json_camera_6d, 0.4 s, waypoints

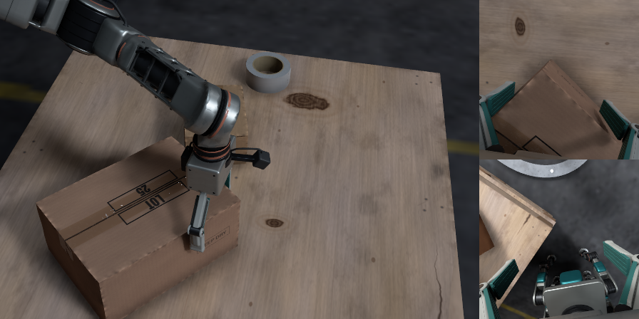R -607 107 888, -4 71 70, -80 40 -45, 144. L -54 110 1217, -3 71 70, -29 67 -69, 144. Camera 1521, 4 -71 -70
{"right": {"position": [-0.607, 0.107, 0.888], "rotation": [0.604, 0.575, -0.552, -0.796, 0.402, -0.452], "gripper": 0.144}, "left": {"position": [-0.054, 0.110, 1.217], "rotation": [0.957, 0.226, -0.183, -0.288, 0.667, -0.687], "gripper": 0.144}}

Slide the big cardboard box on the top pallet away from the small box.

{"right": {"position": [-0.607, 0.108, 0.888], "rotation": [0.604, 0.575, -0.552, -0.796, 0.402, -0.452], "gripper": 0.144}, "left": {"position": [-0.120, 0.110, 1.215], "rotation": [0.957, 0.228, -0.181, -0.289, 0.664, -0.689], "gripper": 0.144}}
